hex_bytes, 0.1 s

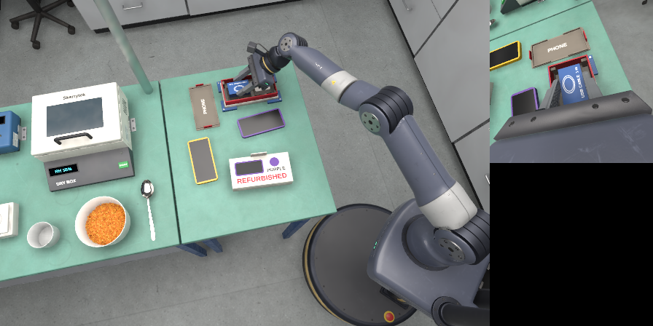R -24 928 598, -72 68 -15, -20 0 98, 45. Base. Camera 977, -1 94 33, 100 1 0

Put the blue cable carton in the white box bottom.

8008008008008008009CF800800800
